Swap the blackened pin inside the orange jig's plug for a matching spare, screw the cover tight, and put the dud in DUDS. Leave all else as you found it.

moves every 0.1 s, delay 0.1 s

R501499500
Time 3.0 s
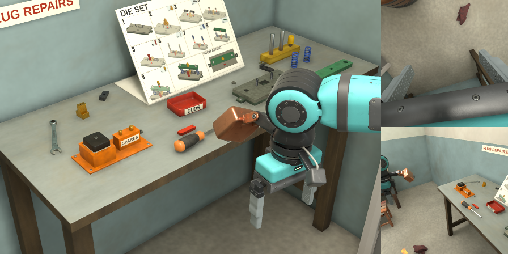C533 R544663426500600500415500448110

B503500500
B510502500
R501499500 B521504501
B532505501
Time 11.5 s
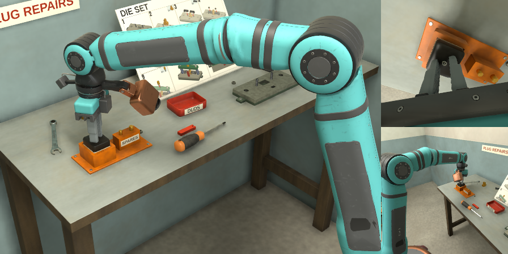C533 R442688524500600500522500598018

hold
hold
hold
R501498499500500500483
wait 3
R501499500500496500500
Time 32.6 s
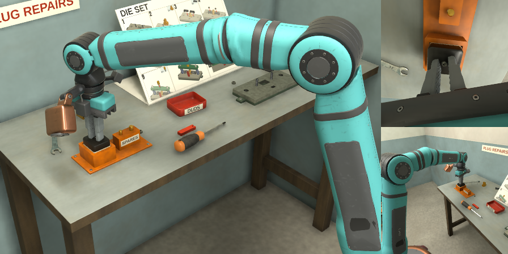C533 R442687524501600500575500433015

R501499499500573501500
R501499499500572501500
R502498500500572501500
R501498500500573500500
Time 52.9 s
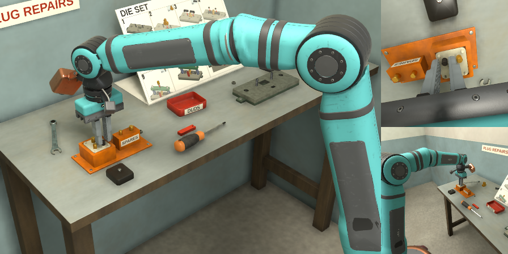C533 R447690524500600500424500435015

R501499499500500501485
hold
hold
hold
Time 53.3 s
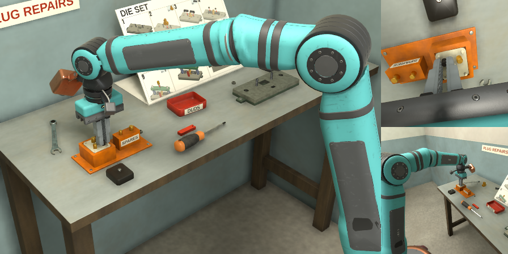C533 R447691524500600500424500435008

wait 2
R501493500
R502487500
R502478500
R502471500
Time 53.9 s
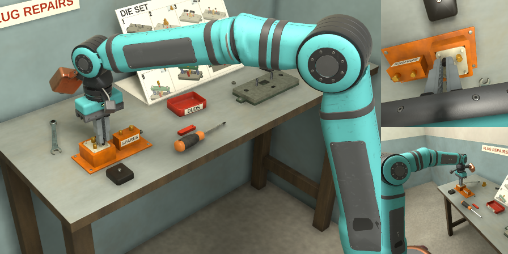C533 R447688524500600500424499435008

R501470499
R501474500
R501484499
R501491500
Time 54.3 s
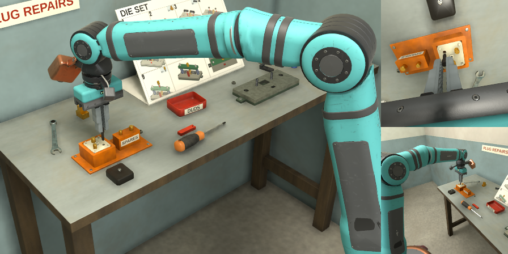C533 R447680524499600500424499435008

hold
hold
hold
R506499504501500501500
R511499511503500502500
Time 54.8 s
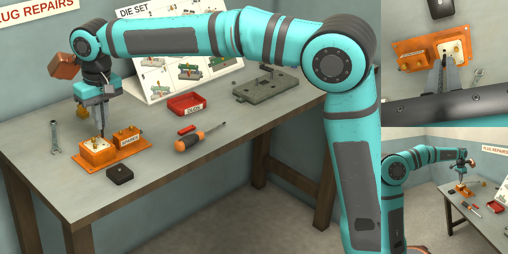C533 R447679524499600500424500435008

R521498523505500504500
R530498534507500506500
R539498544509500508500
R545498550511500509500
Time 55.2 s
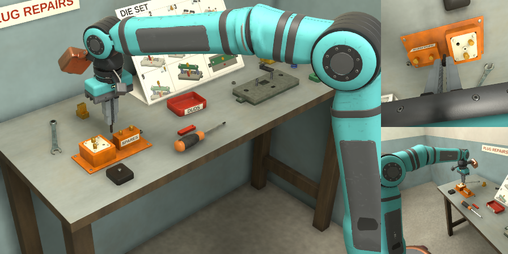C533 R455679533494600506424499435008

R547498553512500509500
R547498554512500509500
R547498554512500509500
R547498553512500509500
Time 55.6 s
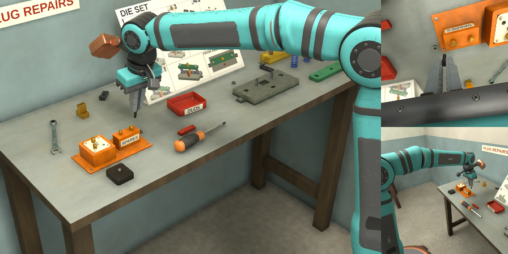C533 R470679551483597519424499435008

R548499553511500509500
R548502553510500508500
R548506552509500508500
R547509551509500507500
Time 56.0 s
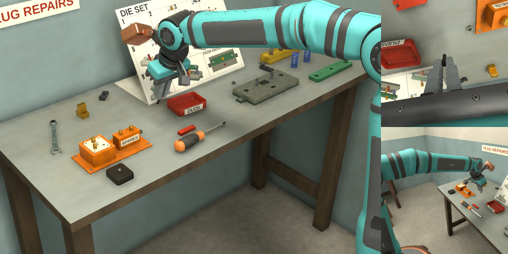C533 R485680568474592529424499435008

R545511548508500506500
R541512544507501505500
R531511534505501503500
R522508524504501502500
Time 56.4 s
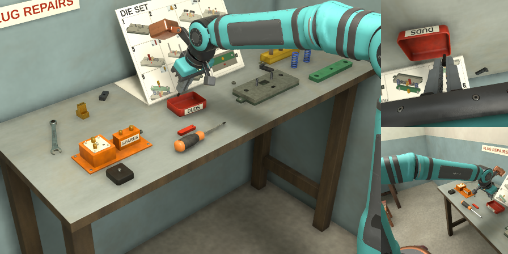C533 R499684583468588536424499435008

R512503512502500501500
hold
hold
hold
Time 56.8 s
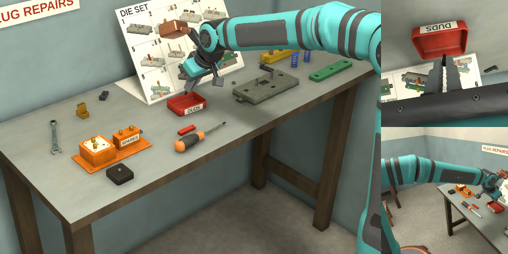C533 R502685587467587538424500435008

hold
hold
R500500499
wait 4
R499503503
R498508506
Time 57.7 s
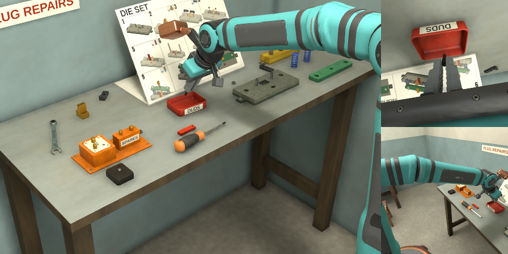C533 R502686587467587538424500435008

R498518507
R499524505
R500523501
R500518500500500500512
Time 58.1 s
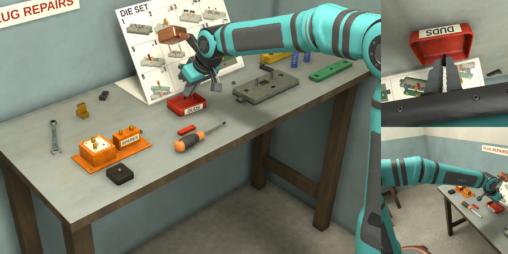C533 R501693589467587538424500435008

R500509499
hold
hold
hold
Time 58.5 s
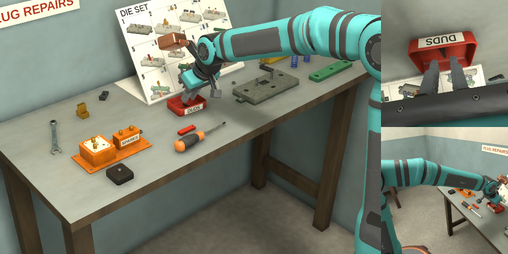C533 R501695589468587538424500435020

hold
R501493500
R500485499
R498474496
R493467491498500499500
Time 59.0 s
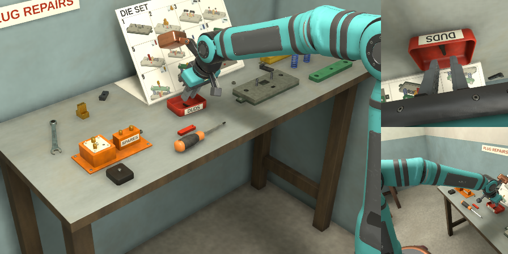C533 R501692588468587538424500435020

R483470479496500496500
R473479467493500493500
R463489455491500491500
R458496450489500491500
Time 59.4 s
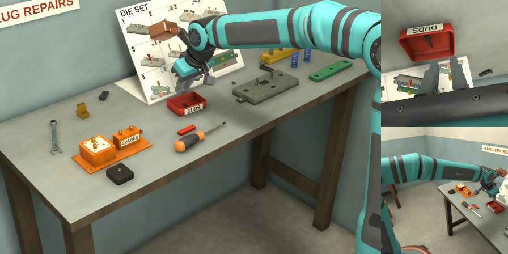C533 R493684580473591532424500435020

R456499447488500491500
R456500446488500491500
R456500446488500490500
R456500446488500490500
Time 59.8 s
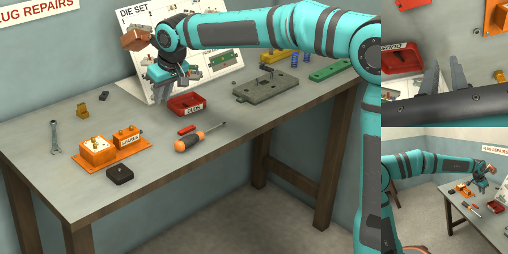C533 R479684562483597520424500435020

R456500446488500490500
R457499446488500491500
R459499449488500491500
R463499454489499492500
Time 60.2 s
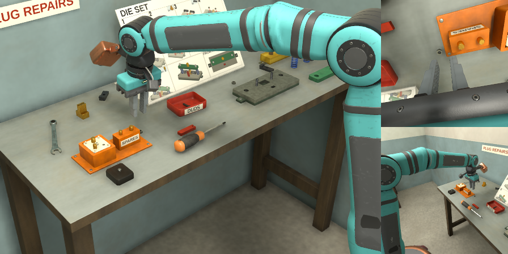C533 R464684545495600507423501436020

R473503467492499494500
R484505479
R494504491
hold
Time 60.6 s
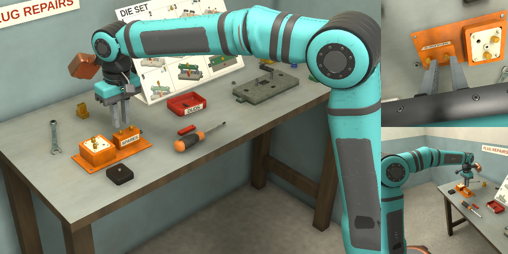C533 R457686536500600501424501435020

hold
R501500500
hold
hold
hold
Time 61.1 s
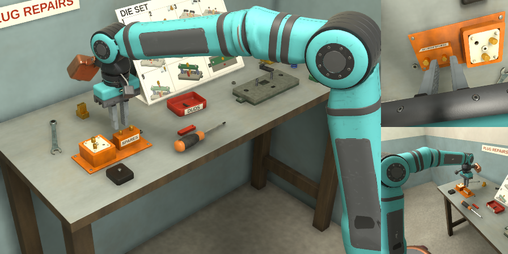C533 R456686536500600500424500435020

hold
R502498500
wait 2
R502503500
R501508500
R501512500
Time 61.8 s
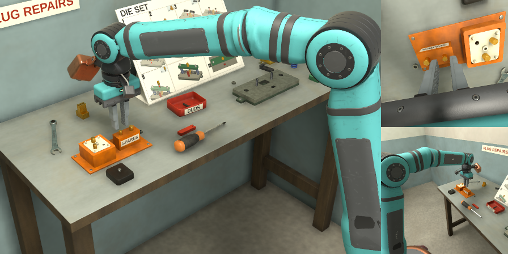C533 R457687536500600500424500435020

R501512500
hold
hold
hold
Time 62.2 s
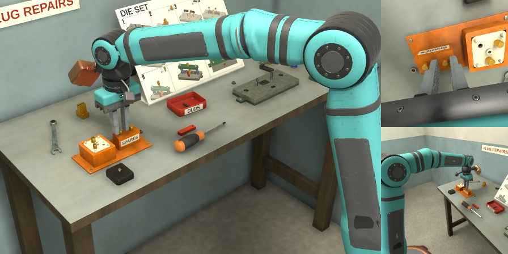C533 R457691536500600500424500435020

R501499499499500500480
hold
hold
R501499500
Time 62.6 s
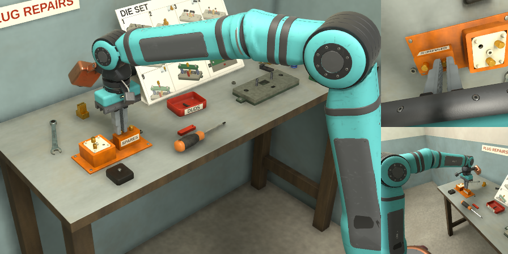C533 R457691536500600500424500435008

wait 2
R501494500
R501488499
R501478499
R501471498
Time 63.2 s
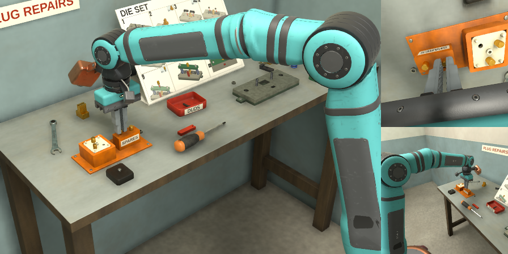C533 R457689536500600500424500435008

R496469493
R490473486
R481482475
R477491469
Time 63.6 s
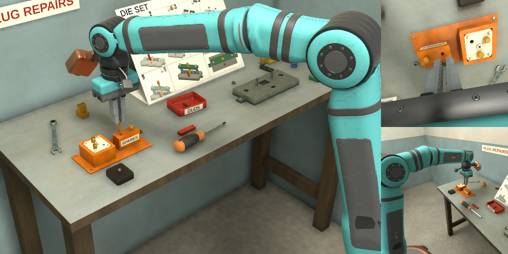C533 R455680533500600500424500435008

R478500470
R484505478
R492510487
R497511494
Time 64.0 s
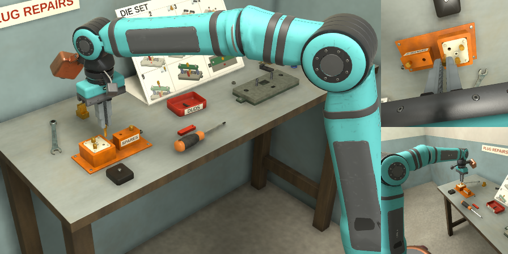C533 R447680525500600500424500435008

R500508498
hold
R501500500
hold
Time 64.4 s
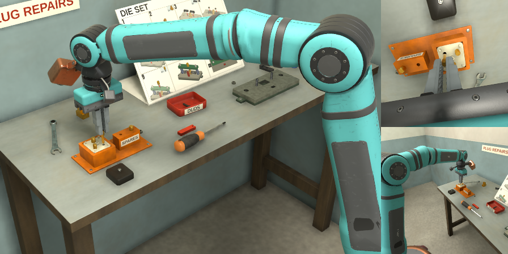C533 R447683524500600499424500435008

hold
R501500500
R501502499
R501504499
R501504499
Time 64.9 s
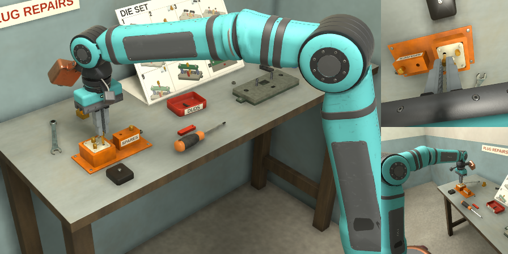C533 R447684524500600499424500435008

R502505500
R502505500
R501505500
R501505500
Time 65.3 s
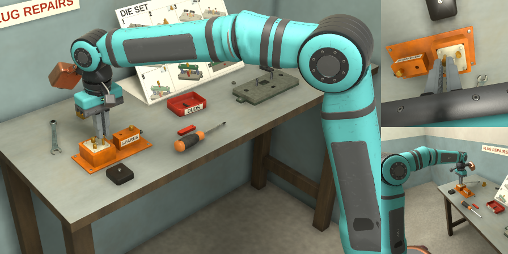C533 R447686524500600499424500435008

R501505500
R501505500
R501505500
R501505499
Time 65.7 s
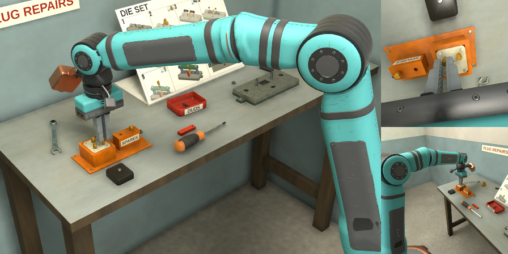C533 R447688524500600499424500435008

R501505499
R501505499
R501504500
hold
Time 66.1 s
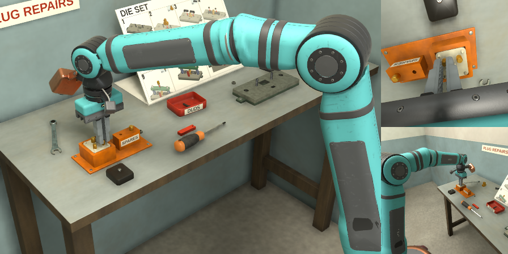C533 R447690524500600499424500435008

hold
R502500500501500500510
R502500500501500500507
hold
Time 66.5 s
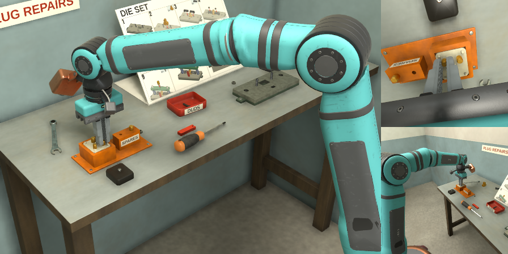C533 R447691524500600500424500435016

hold
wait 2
R501494500
R501489499
R502483497
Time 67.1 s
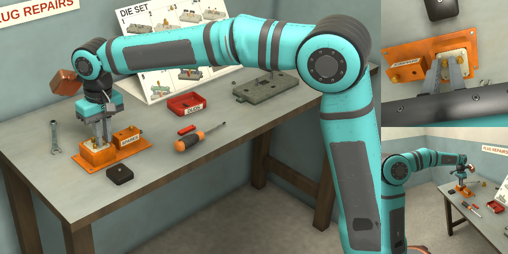C533 R447690524500600500424500435015

R505481493500500500540
R513486481500500500540
R522493467500500500539
R528502457
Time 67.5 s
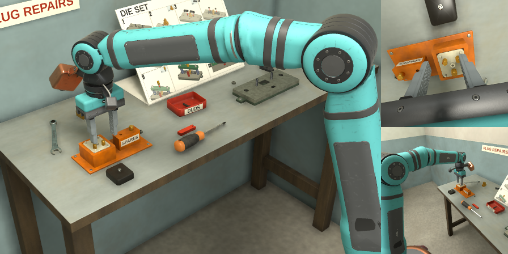C533 R450686519500600500424500435063

R530509455
R525517463
R518522474
R510522486
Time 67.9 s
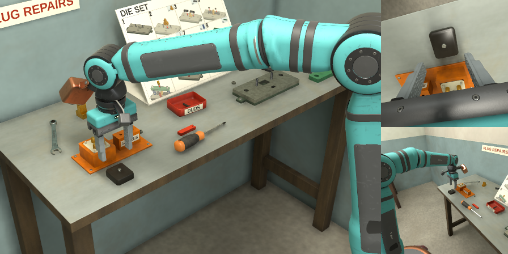C533 R458690506500600501424501435066

R504518494
R502510498
hold
hold
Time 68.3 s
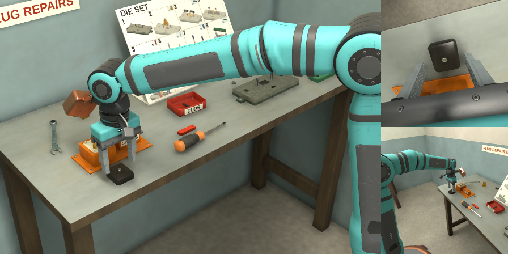C533 R459695504500600500424500435066

hold
R501502500
R501506500
R501511500500501501500
R501515499
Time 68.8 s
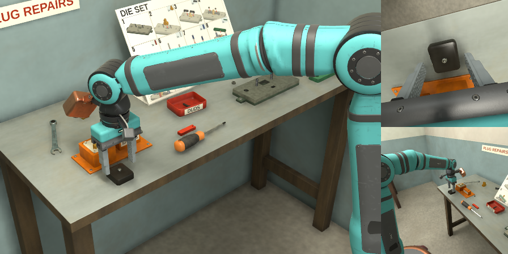C533 R459697504500600500424500435066

R502514499
R501511499
R501506500
hold
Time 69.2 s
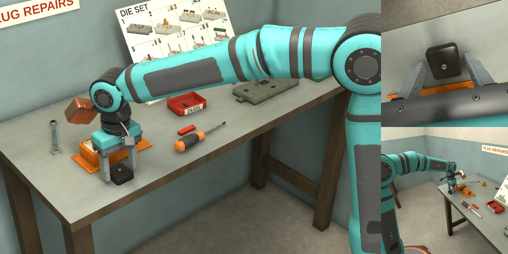C533 R459701504500600500424500436066

hold
R501499500500500500497
hold
R501498499500500500497
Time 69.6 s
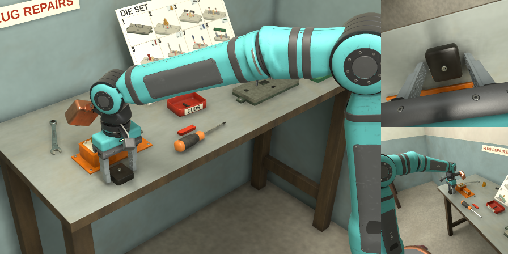C533 R459702504500600500424500436063

hold
R502498499500500500497
hold
R501499500500500500497
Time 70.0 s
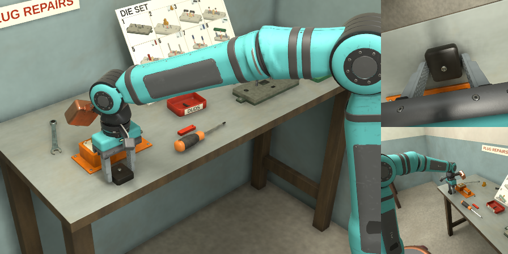C533 R459702504500600500424500436057

hold
R501499500500500500497
hold
R501498500500500500497
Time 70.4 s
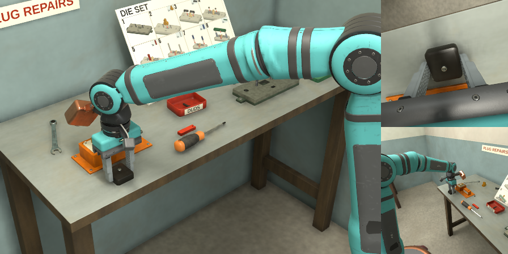C533 R459702504500600500424500436051

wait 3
R502493500
R502485500
R502470499
R500459500
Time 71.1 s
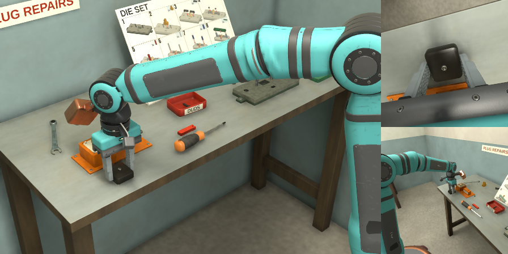C533 R459700504500600500424500436051

R495456506
R488462515
R476475530
R467487540
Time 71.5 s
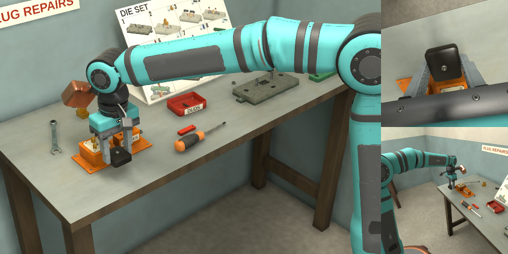C533 R457687507500600500424500436051

R463495545
R466499542
R476502530
R487505517
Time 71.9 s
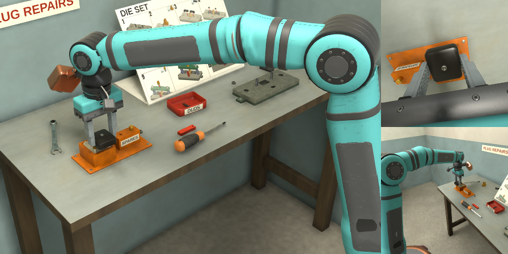C533 R445685521500600500423500436051

hold
R500502502
hold
hold
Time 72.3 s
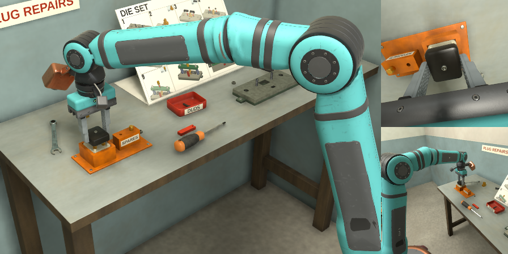C533 R443687524500600500424500436051

R501500500500499500500
R501502499
R501504499
R501505499
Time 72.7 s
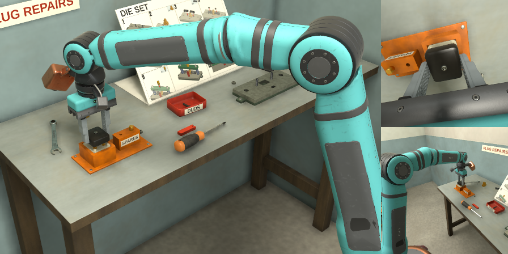C533 R442688524500600500424500435051

R501505499
R501505500
R501505500
R502505500
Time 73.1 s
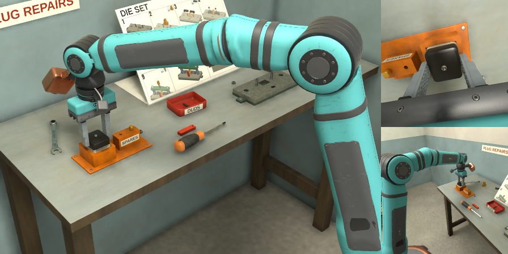C533 R442690524500600500424500435051

R502504500
hold
hold
R501497500
R501495500
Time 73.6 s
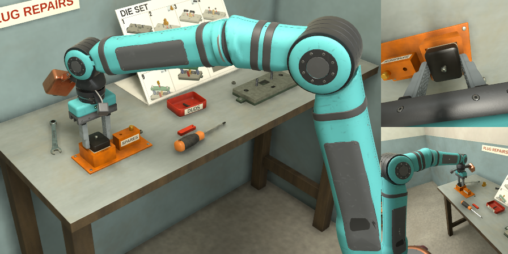C533 R442691524500600500424500435051

R501492500
R502491500
R502492499
hold
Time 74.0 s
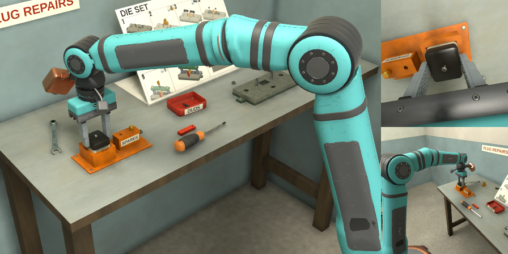C533 R443689524500600500424500435051

hold
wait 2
R501499500
R500500500
hold
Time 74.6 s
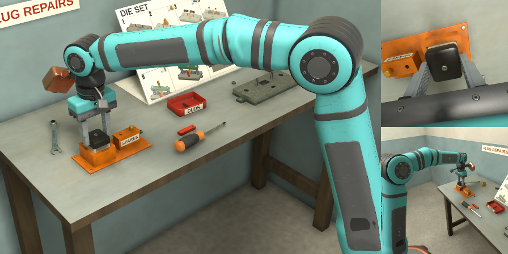C533 R443689524500600500424500435051

R501501500
hold
R502501500
hold
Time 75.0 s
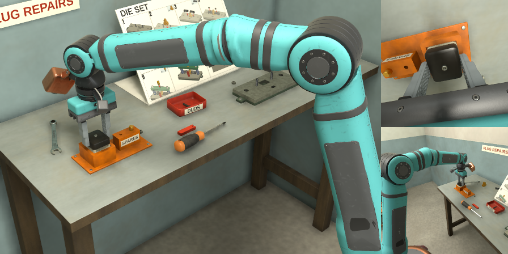C533 R442689524500600500424500435051

R501501500
R501501500
R501502500
R501502500
